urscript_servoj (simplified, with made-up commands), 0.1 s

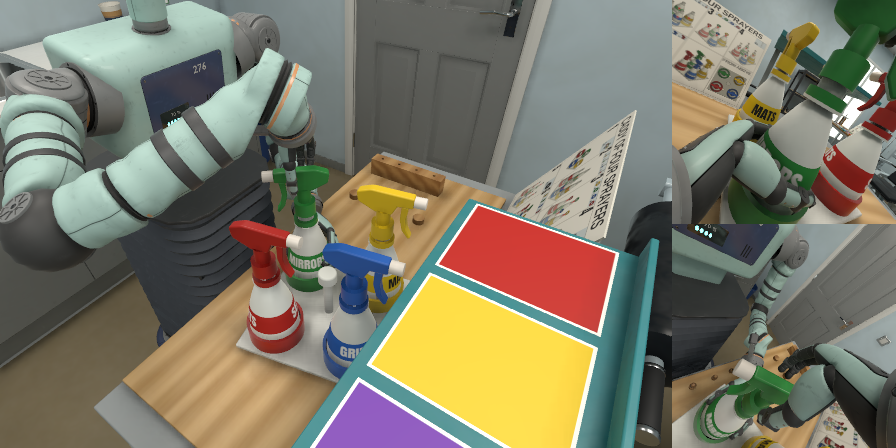R joints 81 48 -44 98 147 -105 -11, 438 -64 251, 0 0 -100, -38 92 0, 52, tips 13 7 105, 20 71 105, 5 71 105. L joints 12 8 -35 114 14 -39 96, 442 -71 73, 21 -95 -25, -98 -21 0, 67, tips 14 -1 104, 21 -79 105, 6 -82 105. Torso joints 230. Base. Camera 793 -462 607, -44 61 -66, 82 57 -2
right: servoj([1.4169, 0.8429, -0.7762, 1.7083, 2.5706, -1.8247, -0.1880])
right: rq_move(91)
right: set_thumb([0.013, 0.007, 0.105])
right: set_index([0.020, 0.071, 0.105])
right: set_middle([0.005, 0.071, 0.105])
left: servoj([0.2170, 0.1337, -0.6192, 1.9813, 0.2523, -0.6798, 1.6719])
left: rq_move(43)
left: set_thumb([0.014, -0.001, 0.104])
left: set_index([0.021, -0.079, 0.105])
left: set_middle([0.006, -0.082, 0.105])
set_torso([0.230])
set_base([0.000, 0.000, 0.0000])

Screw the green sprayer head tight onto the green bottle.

right: servoj([1.3987, 0.9464, -0.7870, 1.8915, 2.2827, -1.5703, 0.1540])
right: rq_move(151)
right: set_thumb([0.013, 0.014, 0.105])
right: set_index([0.020, 0.064, 0.105])
right: set_middle([0.005, 0.064, 0.105])
left: servoj([0.2107, 0.1350, -0.6224, 1.9682, 0.2435, -0.6573, 1.6636])
left: rq_move(90)
left: set_thumb([0.015, -0.037, 0.100])
left: set_index([0.019, -0.060, 0.106])
left: set_middle([0.005, -0.065, 0.105])
set_base([0.000, 0.000, 0.0003])
